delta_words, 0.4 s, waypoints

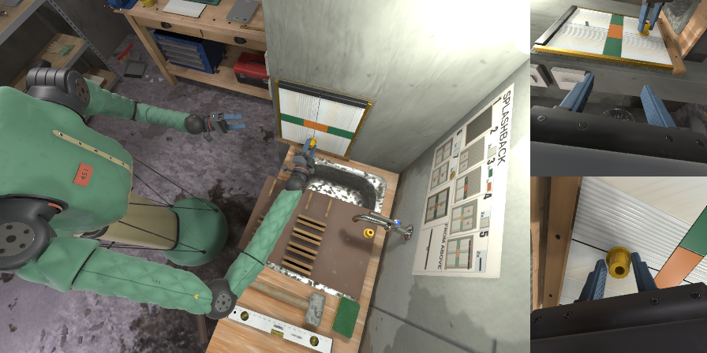R 107 938 516, 37 0 93, -54 -82 21, 37. L -195 855 600, 100 0 0, 0 100 8, 70. Base. Camera 1053, -10 93 37, 99 10 0

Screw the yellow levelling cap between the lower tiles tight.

R up 1 tipnear 1 tipright 2 close 18
